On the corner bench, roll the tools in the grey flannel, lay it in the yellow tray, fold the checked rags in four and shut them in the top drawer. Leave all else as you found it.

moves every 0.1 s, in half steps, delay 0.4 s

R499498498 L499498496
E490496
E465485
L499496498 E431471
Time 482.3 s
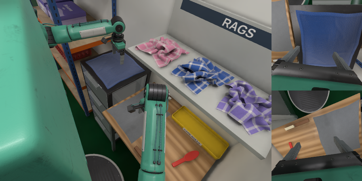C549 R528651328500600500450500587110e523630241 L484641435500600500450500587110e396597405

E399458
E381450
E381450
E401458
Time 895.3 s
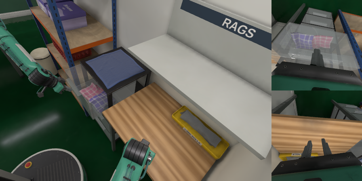C549 R526668301523591535416500555032e473618198 L412682396541584535435500576000e320596424

L538498534
L536498531
L532498529
L528498524
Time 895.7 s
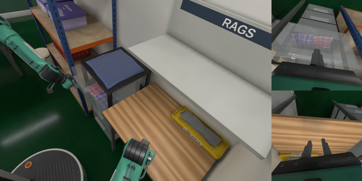C549 R526667301523591535416500555032e473618198 L421682403541584535435500576000e325597425

L522496519
L517496514
L512496511
L506498506
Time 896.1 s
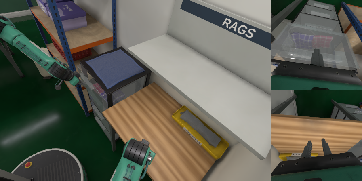C549 R526668301523591535416500555032e473618198 L430682411541584535435500576000e329598426

hold
hold
hold
hold
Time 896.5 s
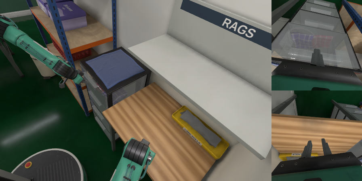C549 R526668301523591535416500555032e473618198 L434682415541584535435500576000e331599426

hold
L496500498
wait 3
L504498502
L507498504
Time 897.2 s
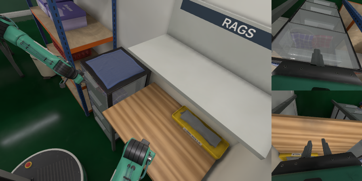C549 R526668301523591535416500555032e473618198 L434682415541584535435500576000e331599426

L509498505
L507498504
L507498504
L505498503
hold
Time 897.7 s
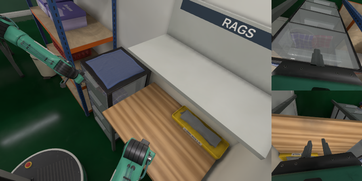C549 R526667301523591535416500555032e473618198 L435682416541584535434500576000e331599426

hold
L492496493501500498510
L478496481501500498512
L460496465
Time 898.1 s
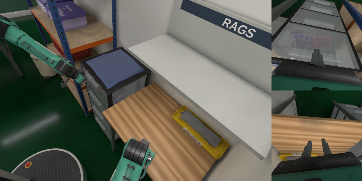C549 R526667301523591535416500555032e473618198 L435682416541584535434500576000e332600425

L451492457500500500514e478488502
L447488455e477484504
L449486456500500500514
L449486456
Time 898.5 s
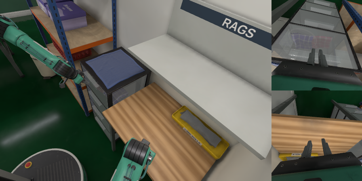C549 R526668301523591535416500555032e473618198 L433682414541584535434500576012e331599425

L449486456500500500514
L449486456
L451486457502500501506
L460488465
